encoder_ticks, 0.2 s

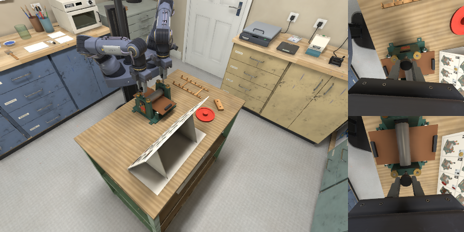R joints 1 54 53 52 -56 101 -76, 579 -87 204, 0 0 -100, 92 39 0, 29. L joints -27 36 -2 70 -17 83 126, 514 63 204, 0 0 -100, 99 14 0, 28. Torso joints 481. Base. Camera 1276 -287 777, -58 34 -74, 47 88 4
2056,2661,2656,2642,1409,3199,1187,29,1743,2463,2020,2842,1857,2990,3483,28,481,0,0,2048

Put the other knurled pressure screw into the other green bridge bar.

2065,2667,2671,2656,1393,3196,1197,19,1747,2463,2021,2854,1858,2973,3483,19,482,0,0,2048
